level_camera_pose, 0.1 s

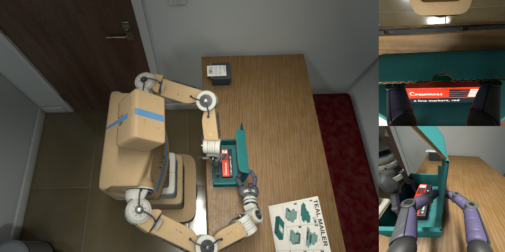R 240 1354 337, -1 31 95, 100 -1 1, 4, tips 0 -13 144, 0 8 143. L 115 1484 406, 14 99 0, -1 0 100, 107, tips 0 62 145, 0 -61 146. Base. Camera 1501, -2 92 39, 100 3 0
R560839334499531595600499501004t500500500i500500500 L529871351514599500499500600107t500500500i500500500 B500500500

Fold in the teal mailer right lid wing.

R559838334499531595600499501000t500509497i500489496 L528873352514599500499500600103t500498501i500501501
